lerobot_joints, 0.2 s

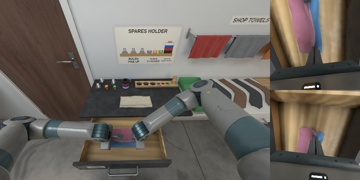R joints 77 14 -121 121 -133 75 29, 426 -25 716, 22 0 -97, -97 -3 -22, 2. L joints 54 41 -95 130 37 -87 4, 423 159 715, 23 0 -97, -97 -2 -23, 2. Torso joints 702. Base. Head 0 42. Camera 139 1 1433, 74 0 -67, 0 -100 0
{"right_j1.pos": 77.2, "right_j2.pos": 13.7, "right_j3.pos": -121.5, "right_j4.pos": 121.2, "right_j5.pos": -132.5, "right_j6.pos": 74.9, "right_j7.pos": 29.2, "right_grip.pos": 2, "left_j1.pos": 53.8, "left_j2.pos": 40.6, "left_j3.pos": -95.4, "left_j4.pos": 130.2, "left_j5.pos": 36.7, "left_j6.pos": -87.4, "left_j7.pos": 4.4, "left_grip.pos": 2, "t1.pos": 701.7, "forward.pos": 0.0, "left.pos": 0.0, "turn_left.pos": 0.0, "pan.pos": 0.1, "tilt.pos": 42.1}

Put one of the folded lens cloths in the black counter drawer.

{"right_j1.pos": 75.5, "right_j2.pos": 13.4, "right_j3.pos": -122.4, "right_j4.pos": 122.4, "right_j5.pos": -136.2, "right_j6.pos": 76.6, "right_j7.pos": 31.7, "right_grip.pos": 3, "left_j1.pos": 51.9, "left_j2.pos": 40.7, "left_j3.pos": -96.7, "left_j4.pos": 131.4, "left_j5.pos": 32.5, "left_j6.pos": -87.9, "left_j7.pos": 5.9, "left_grip.pos": 3, "t1.pos": 701.7, "forward.pos": 0.1, "left.pos": 0.0, "turn_left.pos": 0.0, "pan.pos": 0.1, "tilt.pos": 42.1}
